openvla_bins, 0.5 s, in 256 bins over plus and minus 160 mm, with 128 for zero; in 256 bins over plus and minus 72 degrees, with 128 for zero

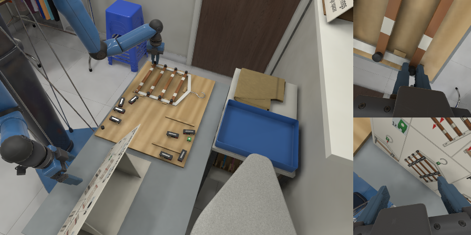R -368 186 814, 33 45 83, 49 67 -55, 94. L -128 -338 1365, -9 62 78, -99 -14 0, 15. Base. Camera 920, 8 -62 -78

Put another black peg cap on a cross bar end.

128 128 128 128 128 128 255 127 133 134 128 128 128 0 128 128 128
